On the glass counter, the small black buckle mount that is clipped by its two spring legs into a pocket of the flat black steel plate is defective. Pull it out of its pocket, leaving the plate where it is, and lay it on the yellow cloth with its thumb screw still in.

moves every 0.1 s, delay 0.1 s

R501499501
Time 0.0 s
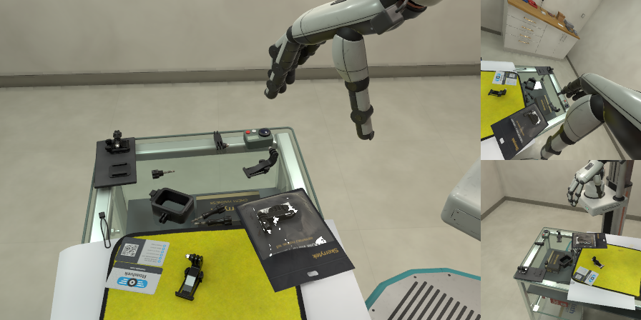C541 R532603398500600500427500568136t521485675i530648677m506649678r482650673l460647646e654526419

Ri499500500m500498500
Ri497500500m500473498r500485502l500497502
Ri494500500m501437479r501441491l502469509
Ri493500499m502424446r502417458l509424494
Rm503448440r503433425l510416454
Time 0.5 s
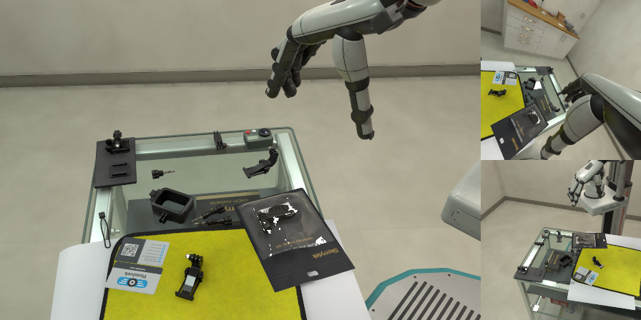C541 R532603398500600500427500568117t521484675i525648677m506597664r483604669l462623654e654526419

Rm502480460r502472437l506449436
Rr501496469l501488453
Rm500499492r501500493l500502480
Ri500501500m500500493r500500497l501502492
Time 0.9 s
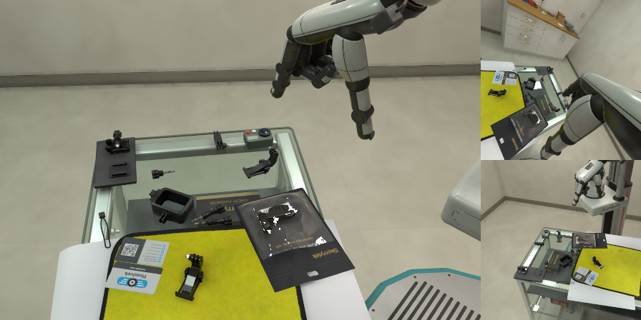C541 R532603398500600500427500568097t521484675i522643678m509562612r485557596l469554590e654526419

R497502503t500506501i500496500r500500498
R490505507499502501500t500511501i500490500
R480509512498504502500t500514501i500488500
R472512516498505503500t500513500i500489500
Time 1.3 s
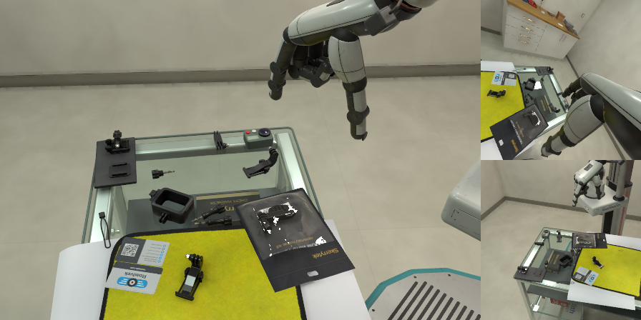C541 R529605400500600499428500569084t522493676i522635678m509562605r486557594l470556585e651526418

R466515519497505503500t500512500i500488500
R462517522497506504500t500512500i500489500
R460518524497507505500t500512500i500489500
R459518523497507505500t500511500i500488494
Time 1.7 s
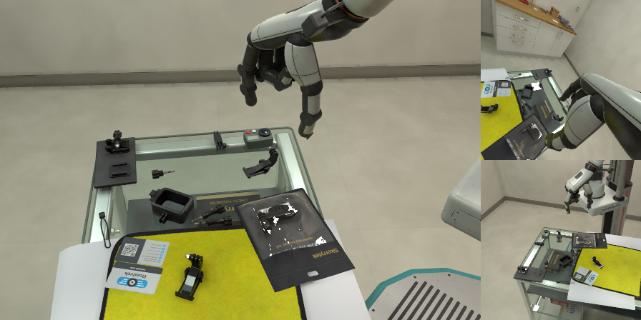C541 R513612408496600495434501575060t522510677i522620678m509562605r486557594l470556585e638528415

R459518523497507505500t500509498i500488488
R458518524497508506500t500509492i501489480
R459518523497508506500t500510485i501491485
R459519523497507505500t500506488i501497492
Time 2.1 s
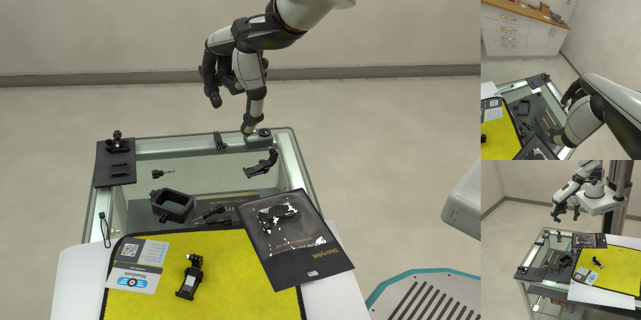C541 R494620418490599491443502582037t522524671i523602660m509562605r486557594l470556585e622533415

R459519523497507505500t500504490i500498498
R459518523498507506500t501506492i500499500
R459518523498507506500t501505494i500499500
R459518523497507505500
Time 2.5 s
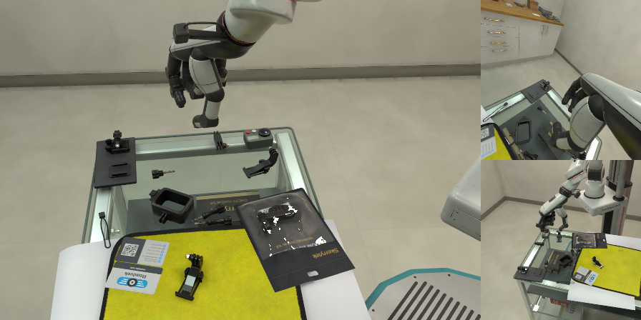C541 R476629427483598488451502587027t523532657i523599656m509562605r486557594l470556585e605542416

R458518523497508505500t500499502i500498499r500500499
R459518523497508506500t500502502i501495499m500500496r500501497l500500497
R459518522497508506500t500498501i500499500m500500501r500501500l500499500
R460519522497509507500t500502498i500499500m500500499r500501500l500500499
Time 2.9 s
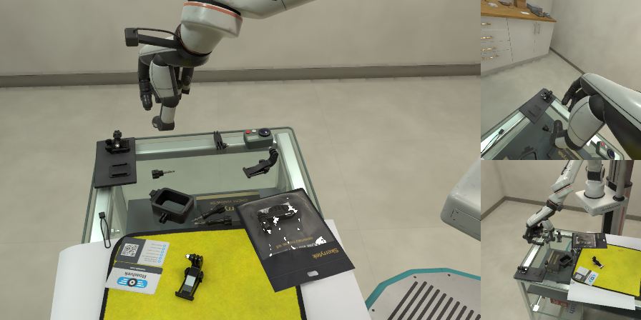C541 R457637437477596485461505592024t523534657i524596656m509562603r486557592l470556583e589556419

R462521521497508506500t501501498i500503501m500500502r500500502l501500502
R463524520498505505500
R468523518499504504500
R474522514499503503500
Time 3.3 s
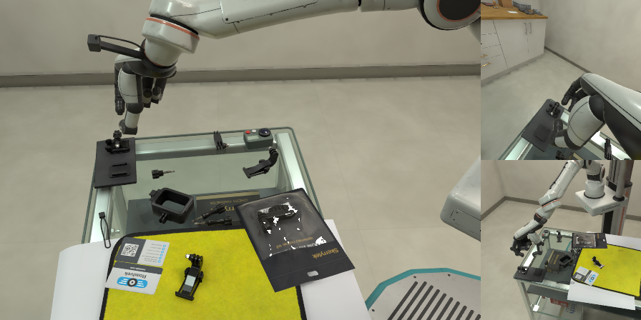C541 R440647446470594484470507595024t524535655i524598657m509562605r486557594l470555585e575576422

R481517510499503503500
R487511507
R493505503500501503500
hold
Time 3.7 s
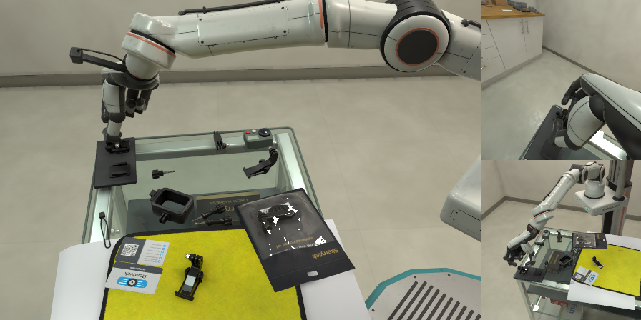C541 R432654451468593483473508596024t524535655i524599657m509562605r486557594l470555585e570589424

hold
hold
hold
hold
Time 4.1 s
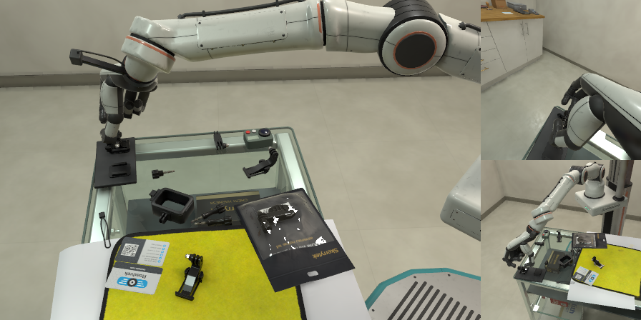C541 R431655450466593484473507596024t524535655i524599657m509562605r486557594l470555585e570588424

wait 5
R503498500
R504497500
hold
hold
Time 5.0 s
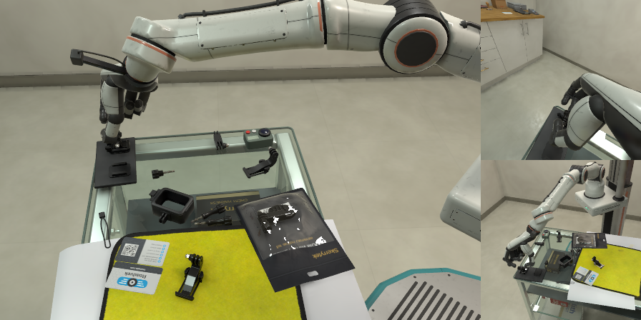C541 R432654450466593484473507596024t524535655i524599657m509562605r486557594l470555585e571587424

hold
R501504500500501499500
R500510500501502498500
R500515500
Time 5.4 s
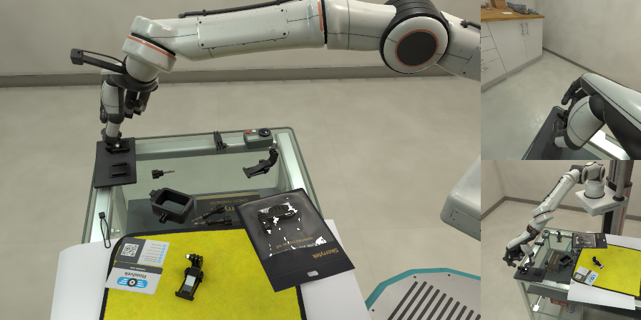C541 R432656451467593484474507596024t524535655i524599657m509562605r486557594l470555585e569591423

R500515500500501499500
R502512501500501500500
R502510500
R503506500
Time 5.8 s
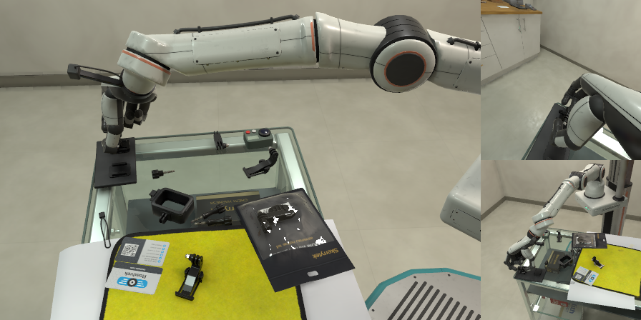C541 R432662451468594485476507597024t524535655i524599657m509562605r486557594l470555585e568595423

R503506500
hold
hold
hold
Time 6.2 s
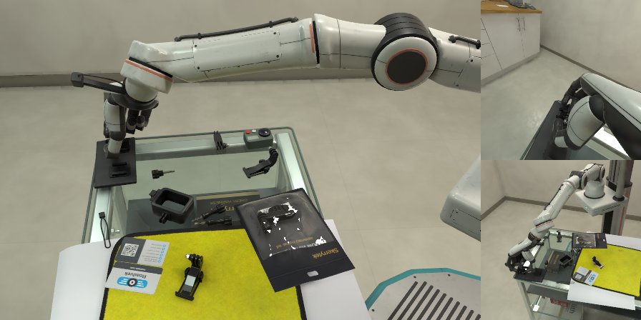C541 R432665451468594485476507597024t524535655i524599657m509562605r486557594l470555585e568595423

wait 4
R502499500t500506500i500495500
R502500500
Ri500495500
Ri501495500
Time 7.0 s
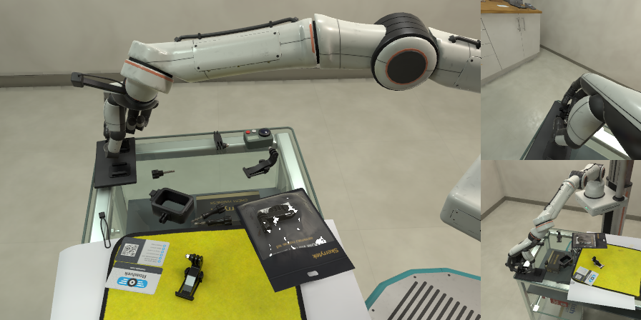C541 R432665451468594485476507597017t524540655i524594657m509562605r486557594l470555585e568595423

Rt501501500i501495500
Rt501502500i501494500
Rt500503500i500495500
Rt500499499i500499499
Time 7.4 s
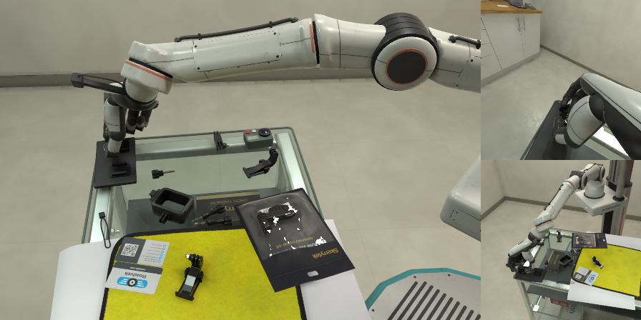C541 R432665451468594485476507597013t524541655i525589657m509562605r486557594l470555585e568595423

Rt500505497i501494497m500500498r500500498l500500498
Rt501512494i502488493m500500495r500500496l500500496
Rt502517493i503484492r500500496l501500496
Rt502512496i502489495m500500495r500500496l501501496
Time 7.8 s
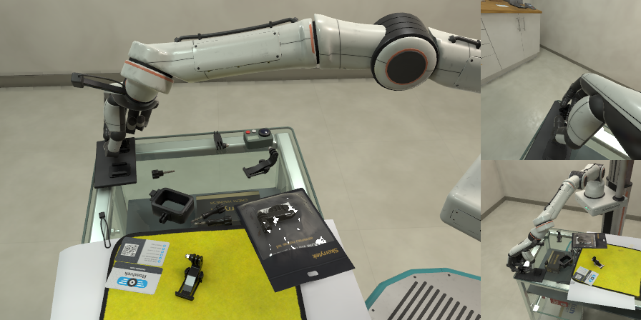C541 R432665451468594485476507597009t524544654i525586655m509562601r486557591l470555582e568595423

Rt501508498i501492498m500500496r500500496l501501496
Rt500506498i500494498m500500496r500501496
Rm500500496r500501496l500501497
Rt501507497i501493497m500500496r500501496l500501497
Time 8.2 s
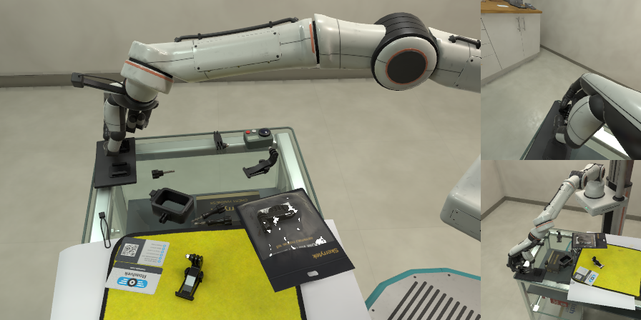C541 R432665451468594485476507597009t524544655i525586657m509562596r486558586l470557578e568595423

Rt501506497i501494497
Rt500503499i500497499m500500501r500500501l501500500
Rt500499500i500501500m500500503l500499502
R502499500t500499500i500501500r500500502
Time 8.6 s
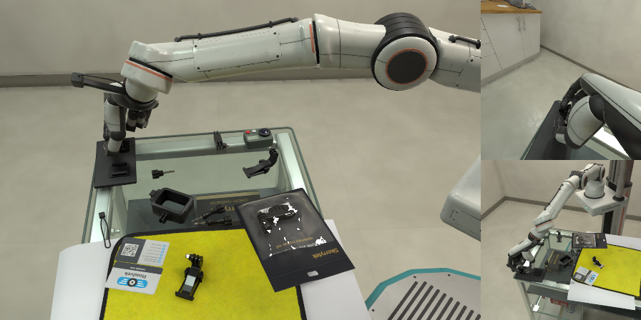C541 R432665451468594485476507597011t524542655i525587657m509562594r486558584l470557576e568595423

Rt500499500i500501500m500500501r500500501
Rt500498500i500501500
Rt500497500i500502500
Rt500499499
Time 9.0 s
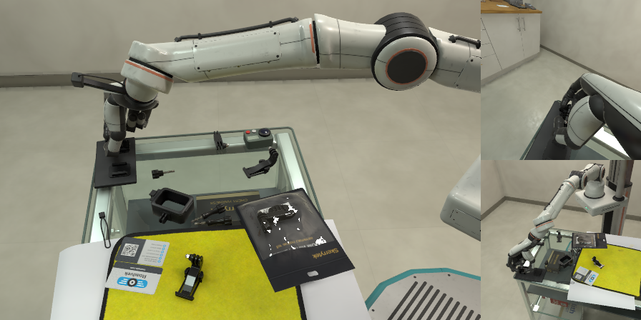C541 R432665451468594485476507597014t524540655i525589657m509562596r486558585l469556577e568595423

Ri499502499
Rt500501500
Ri500500499
R502499500500501501500i500501500m500500504r500500503l501500502
R501499500500502501500t500501500m500500507l501499505
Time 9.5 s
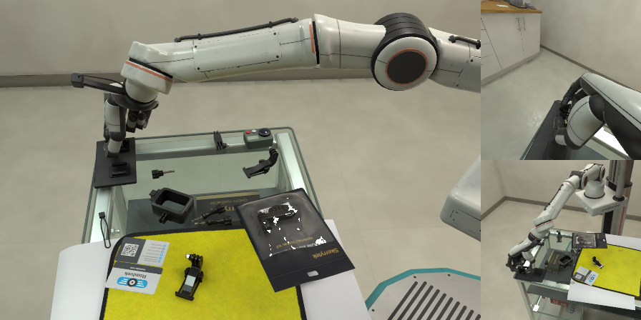C541 R432665451467593485476507597015t524540655i525591656m509562597r486558586l470556578e568595423

R501499500m500500507r499500503l501499505
R502499500500501500500m500500505r499500503l500499503
Rr500500503l500500503
Rr500500503
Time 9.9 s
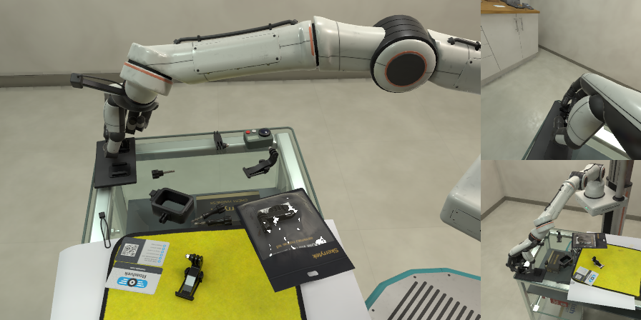C541 R432665451467593486478507597015t524541655i524592656m509561604r486558591l470555583e568596423

Rt500502500i500499500m500501501r500499503
R502499501t500505500i500495500
Rr500500501
Rt500499500i500499500
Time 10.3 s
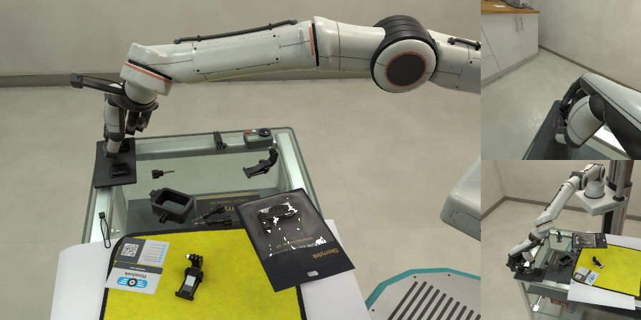C541 R432665451467593486478507597012t524543655i525590657m509562605r486557594l470555584e568596423

Rt501504498i501496498m500500499r500500499l500500499
Rt501511495i502490495m500500496r500500496l501501496
Rt502518492i503484492m500500495r500500496
Rt501515493i502486493m500500495r500500496l501501496
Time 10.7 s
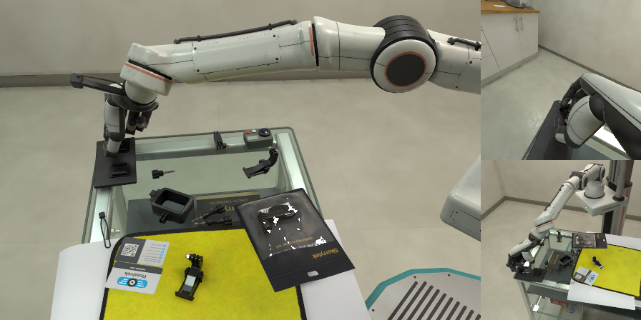C541 R432665451467593486478507597008t525546653i525587655m509562601r486557590l470556581e568596423

Rt500511496i501490496m500500496r500500496l501501497
Rt500506498i501494498m500500496r500501496l501501497
Rm500500496r500501496l500501497
Rm500500496r500501496l500501497
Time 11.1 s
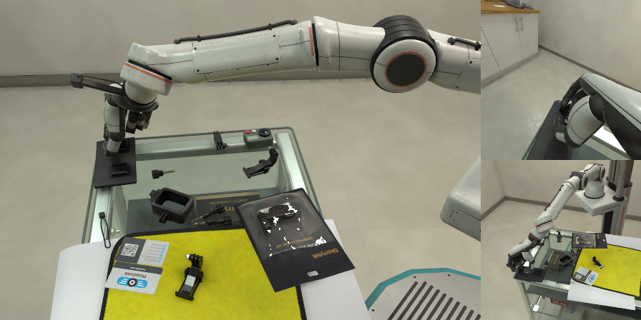C541 R432665451467593486478507597009t525545654i525588656m509562596r486558585l470558577e568596423

Rm500500496r500501496l500501497
Rm500500496r499501496l500501497
hold
Rm500501497r499502498l500501498
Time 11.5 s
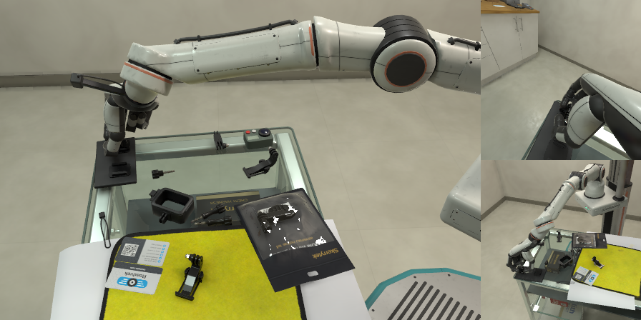C541 R432665451467593486478507597009t525545654i525588656m509562591r486559581l469559573e568596423

hold
hold
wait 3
Rt500504498i501496498
Rt500501500i500499500
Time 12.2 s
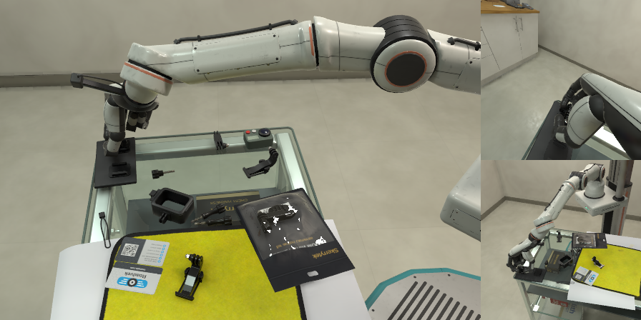C541 R432665451467593486478507597010t525545654i525588656m509563589r485560580l469560572e568596423

Rt500499500i500501500
Rt500499500i500501500
Rt500499499i500502499
Rt500498500i500502500
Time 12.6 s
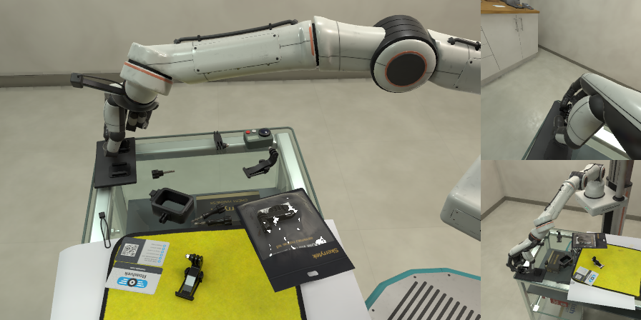C541 R432665451467593486478507597013t525542655i525590656m509563589r485560580l469560572e568596423

Rt500498500
hold
hold
R502497500500499500500r501500500l499500500
R502496500
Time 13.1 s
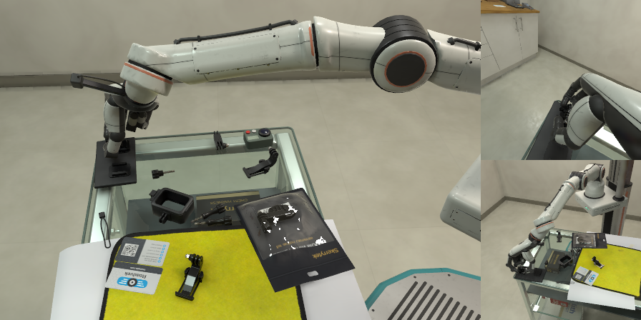C541 R432665451467593486477507597016t525540655i525592656m509563589r486560580l468560572e568596423

Rm500499505r500499502l500498503
R502498500500500500500m500498509r500499505
Rm500499512r499499505l502497507
Rm500500509r500498509l501499504
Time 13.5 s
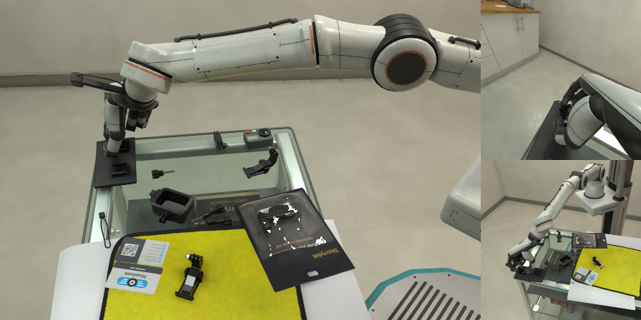C541 R432665451467593486477507597015t525540655i525592656m509561598r486559584l469557576e568595423

Rt500505500i500496500m500501507r500498510l502498508
R502498500i500495500r500499507l501499506
Rt499505500i500495500
Rt500501499i500498499
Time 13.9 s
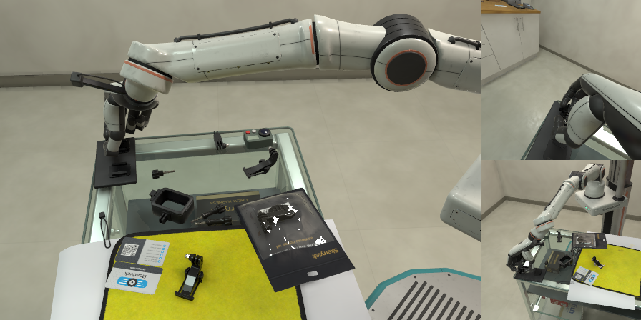C541 R432665451467593486477507597012t524543655i525589657m509562605r486557594l470555584e568595423

Rt501508496i502492496m500500497r500501497l500501498
Rt502514493i503486492m500499495r500500496l501501496
Rt502517493i503484492r500500496
Rt502517493i503484492m500500495r500500496l501501496
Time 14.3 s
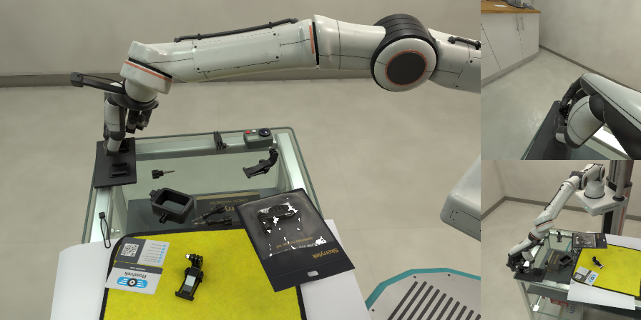C541 R432665451468594486477507597007t525545654i526586656m509561600r486557590l470556581e568595423

Rm500500495r500500496l501501497
Ri502484493m500500496r500501496l500501497
Rt501517492m500500496r500501496l500501497
Rm500500496r500501496l500501497
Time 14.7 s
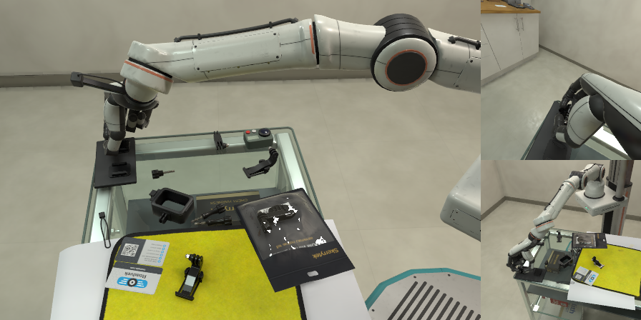C541 R432665451467593486477507597007t525546655i525586657m509561595r486558585l470558577e568595423

R502499499t502517492i503483491m500500496r500501496l500501497
Rm500501497r499501497l500501497
hold
R502499500m500502498r499502498
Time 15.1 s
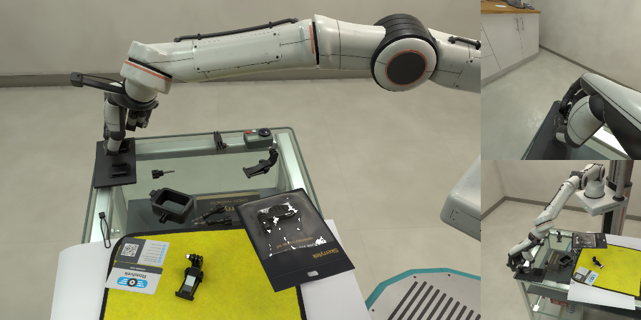C541 R432665451467593486477507597007t524546655i525586657m509562590r486559581l469559573e568595423

hold
hold
R504498501
R505498501
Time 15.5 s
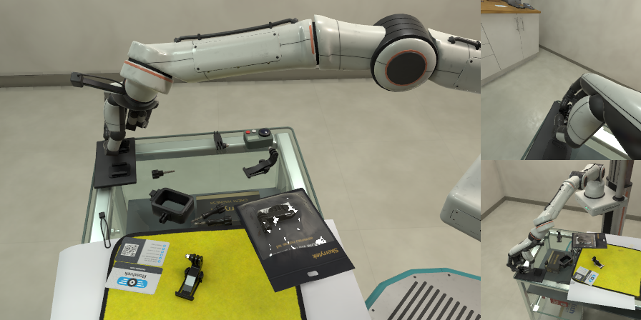C541 R432665451468593486477507597008t525546655i525586657m509564589r485560580l469559573e568594423

R506498501
R506499501
R505498501
hold
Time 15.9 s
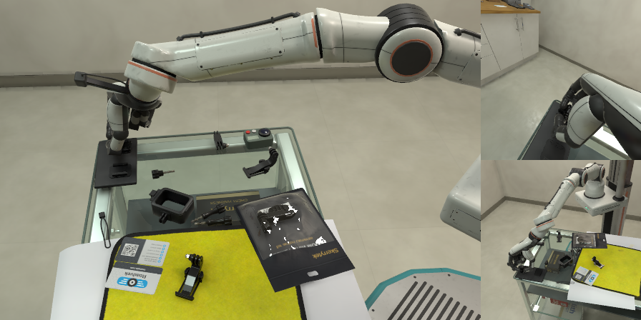C541 R433665451467593486477507597008t525546655i525586656m509564589r485560580l469559573e570590423

R503499500
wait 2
Ri503485492r500501499
Rt501512495i502489495m500501498r500502498l500501498
R502498499500501500500t500507497i501493497
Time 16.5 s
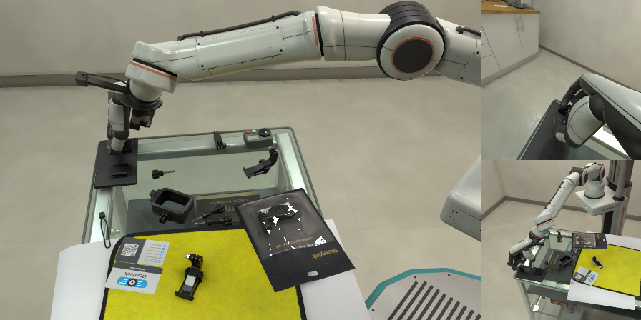C541 R434665451467593486477507597008t525546655i525586656m509564589r486561579l469559572e570590423

R502498498500502500500l500500499
R502499498500503500500m500500501l501499501
hold
Rt502508496r500500501
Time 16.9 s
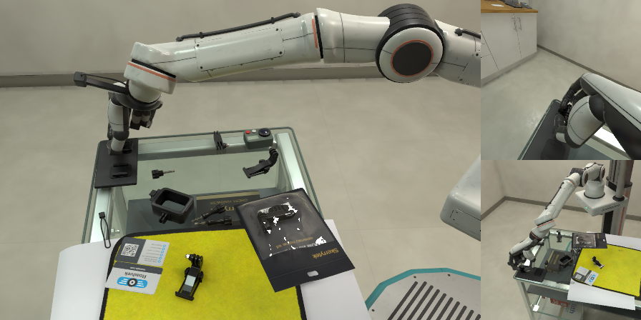C541 R434665451467594487480507598009t524545655i525586657m509565588r486562578l469560571e569592423

Rt502510495i502490495
Rt502512494i502489494
Rt502514494i502487494
Rt503516493i503486493
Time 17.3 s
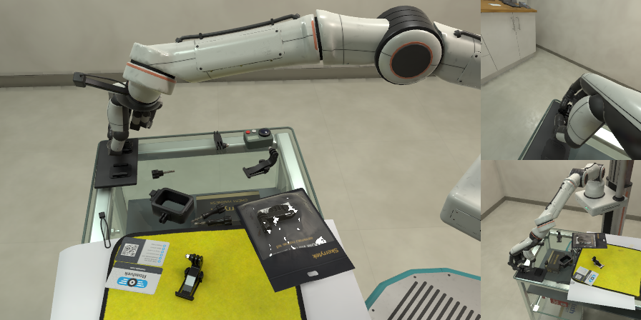C541 R434665451467594487480507598008t524546655i525586656m509565588r486562579l469559572e569592423

Rt503517492i503484492
hold
R501498499501497501500
R501498499501496501500
R502498500501498500500
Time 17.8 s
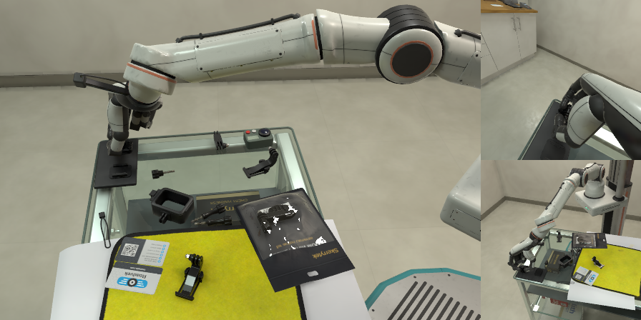C541 R434665450467594487477506597008t525546655i525586656m509565588r486562579l469559572e570589423

hold
Ri503485492
Rt501512495i502489495r499500499
Rt501509496i502492496
Rt500507497i501493497
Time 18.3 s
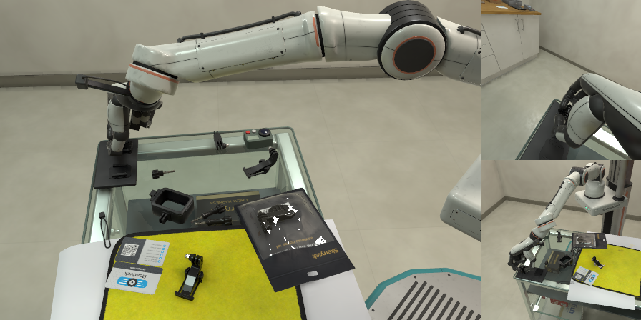C541 R434665451468594487476505597008t525546655i525586657m509565588r485561579l469559572e570590423

hold
hold
Ri501493497
Rt501504498i501497498
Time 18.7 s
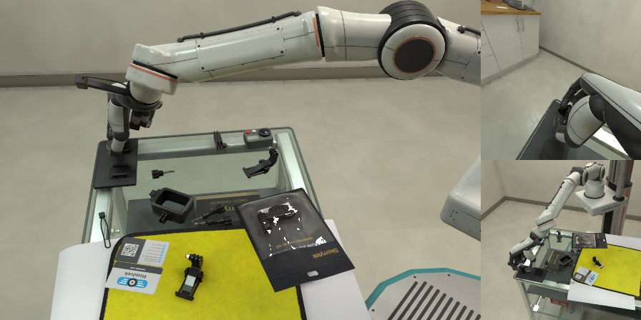C541 R434665451468594487476505597009t525545655i525586657m509565588r485561579l469559572e570590423

Rt501500500i500500499l500500501
R501499499499503501500t500499500i500501500l500500501
R501499498498507501500t500499500i500501500l501500500
R501499498498508501500t500499499i500501500l501500500
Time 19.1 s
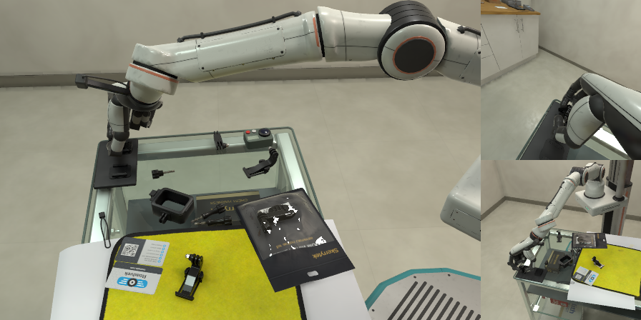C541 R434664450466593487479506598013t525542656i525588657m509565588r485561579l468559572e569591422

R501500498499506501500t500498499i499502499
R501499499500503501500t500494500i499507499m500498507r500499502l500500503
Rt499496500i499507500m500497510r501497509l501497507
Rt499498500m500497511r501498506l501498505
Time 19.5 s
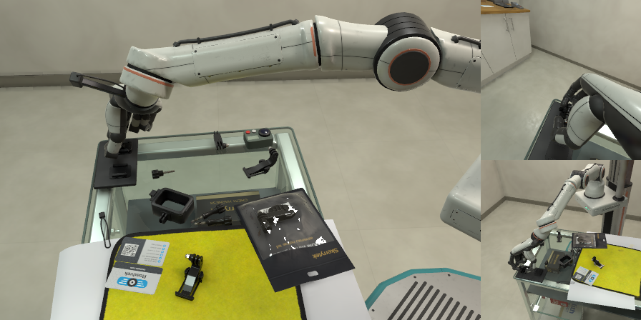C541 R433664450464593489487507599019t525538655i524594656m509563593r485560581l468559574e569594421

Ri500500501m500500508r500498509l501498507
Rt500501500i500499500m499501506r500499507l500500504
Rm499501504r500499506l501500502
Rt500504500i500497500m500500503l501499503
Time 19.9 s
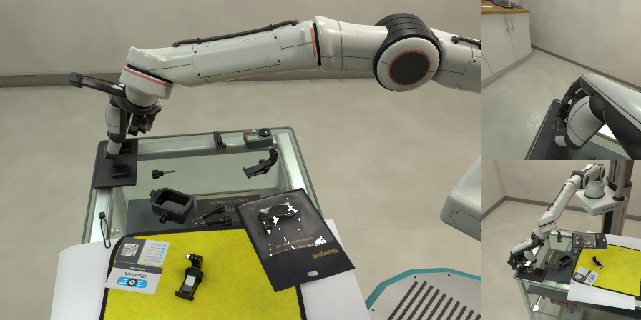C541 R433664450464593489487507599020t524538655i524595657m509562604r486558592l469557582e569594421

R501499500500501500500t500504500i500495500
Rt500504500i501495500r500500501
Ri501494500
Rt500502500i501494500
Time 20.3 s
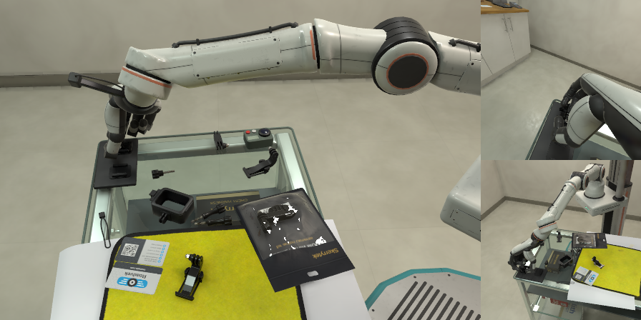C541 R433664450464593489487507599013t524542655i525591657m509562605r486557594l469555584e568596421

Rt500500499i500497499
Rt501507496i501492495m500500496r500500497l501501498
Rt502514493i503486492m500499495r500500496l501501496
Rt502516493i503485492m500500495r500500496
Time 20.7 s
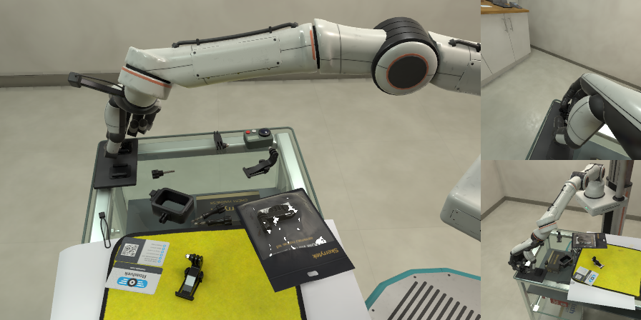C541 R433665450464593489487507599010t524543654i525587656m509562603r486557592l470556583e568596421

Rt502517493i503485493m500500495r500500496l501501496
Rm500500495r500500496l501501497
Rt501517493i502485493m500500496r500500496l501501497
Rt501518493i502484493m500500496r500501496l500501497
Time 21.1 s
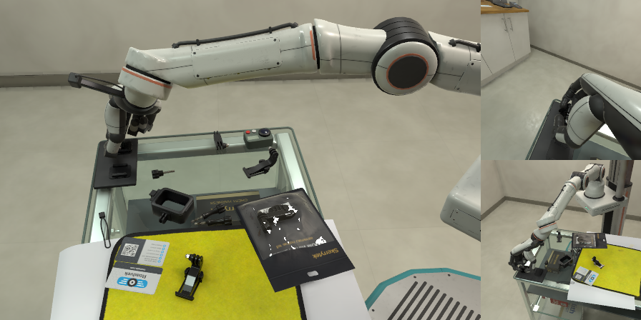C541 R433665450464593489488507599008t525545654i526586656m509562596r486557587l470557578e568596421

Rm500500496r500501496l500501497
Rt502518492i503483492m500500496r499501496l500501497
R502499500
Rm500502498r499501497l500501498
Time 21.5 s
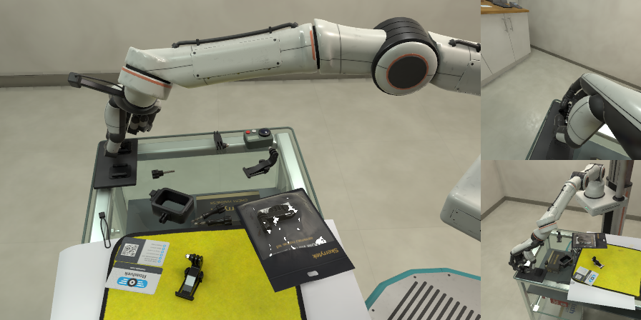C541 R433664450464593489487507599008t524545655i525586657m509562591r486558582l470559574e568596421

hold
R503499500m500502498r500502498
R504499500
R505499501
